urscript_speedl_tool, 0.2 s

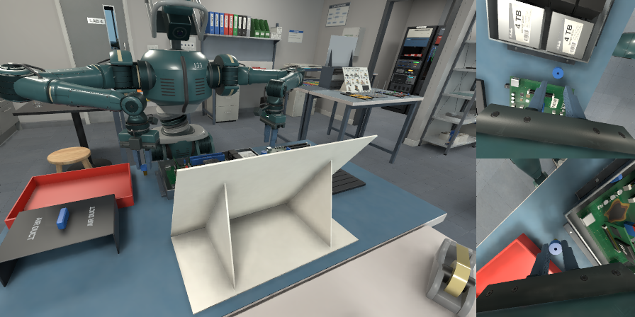R -299 374 672, 0 100 1, 100 0 0, 23. L 145 340 858, -1 100 0, -43 0 90, 33. Base. Camera 419, 2 44 90, 100 -5 0

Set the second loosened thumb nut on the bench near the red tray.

speedl(in_tool([0.001, -0.002, 0.031, 0.00, 0.00, 0.00]), a=5) # right
rq_move(215) # right
speedl(in_tool([0.000, 0.000, 0.000, 0.00, 0.00, 0.00]), a=5) # left
rq_move(179) # left
set_base([0.000, 0.000, 0.00])
